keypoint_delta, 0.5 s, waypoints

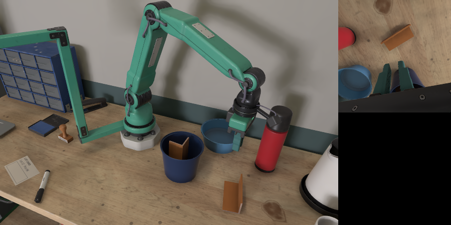R 217 500 579, 0 100 0, -54 0 -84, 16. Camera 712, 1 55 83, 100 -1 0

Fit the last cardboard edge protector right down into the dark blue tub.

R507524465516499494483499507
